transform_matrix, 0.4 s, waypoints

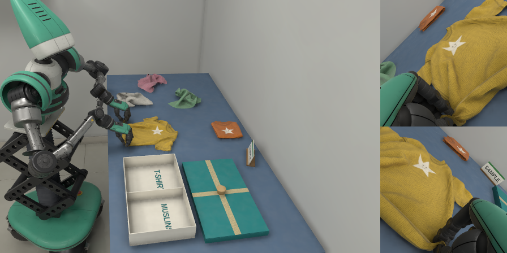R 440 -65 25, 15 3 -99, 94 32 15, 0, tips 14 38 125, 21 50 126, 8 50 126, -12 47 121, -28 49 109. L 391 133 25, 13 4 -99, -98 -12 -13, 0, tips 14 -39 124, 21 -53 126, 2 -50 125, -13 -47 121, -28 -49 109. Base. Camera 738 -1452 990, 1 85 -52, 100 3 7
right matrix: -0.316 0.937 0.151 0.440 0.949 0.315 0.029 -0.065 -0.021 0.152 -0.988 0.025; gripper: 0.000; thumb: 0.014 0.038 0.125; index: 0.021 0.050 0.126; middle: 0.008 0.050 0.126; ring: -0.012 0.047 0.121; little: -0.028 0.049 0.109
left matrix: 0.125 -0.983 0.131 0.391 -0.992 -0.121 0.037 0.133 -0.021 -0.135 -0.991 0.025; gripper: 0.000; thumb: 0.014 -0.039 0.124; index: 0.021 -0.053 0.126; middle: 0.002 -0.050 0.125; ring: -0.013 -0.047 0.121; little: -0.028 -0.049 0.109
base: 0.000 0.000 0.000

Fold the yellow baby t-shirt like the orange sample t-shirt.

right matrix: -0.316 0.937 0.151 0.440 0.949 0.315 0.028 -0.064 -0.021 0.152 -0.988 0.025; gripper: 0.004; thumb: 0.016 0.031 0.123; index: 0.022 0.066 0.126; middle: 0.005 0.068 0.126; ring: -0.013 0.068 0.123; little: -0.029 0.071 0.111
left matrix: 0.125 -0.984 0.130 0.392 -0.992 -0.121 0.038 0.133 -0.021 -0.134 -0.991 0.024; gripper: 0.005; thumb: 0.016 -0.029 0.124; index: 0.021 -0.065 0.126; middle: 0.003 -0.068 0.125; ring: -0.014 -0.067 0.122; little: -0.029 -0.072 0.111
